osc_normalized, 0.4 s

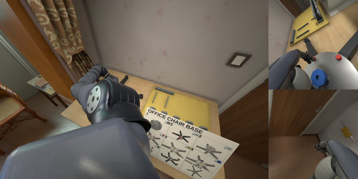R 462 -312 498, 0 0 -100, 100 0 0, 96, tips 15 -12 123, 21 106 124, 4 106 125, -13 107 122, -28 104 102. L 99 695 84, -1 0 -100, -87 49 1, 81, tips 15 1 124, 23 -94 126, 7 -94 126, -10 -39 65, -21 -39 58. Base. Head 72 48. Camera 74 75 735, 21 63 -74, 95 -32 0

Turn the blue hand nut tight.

[0.000, 0.000, 0.000, 0.000, 0.000, 0.000, -1.00, 0.000, 0.000, 0.000, 0.000, 0.000, 0.000, 0.000, 0.000, 0.000, 0.000, 0.000, 0.000, 0.000, 0.000, 0.000, 0.191, -0.047, -0.001, -0.001, 0.001, -0.012, -0.49, 0.005, -0.007, 0.000, 0.000, 0.000, 0.000, 0.000, 0.000, 0.000, 0.000, -0.007, -0.001, 0.000, 0.000, 0.000, -0.001, -0.001, 0.001, 0.000, 0.000]
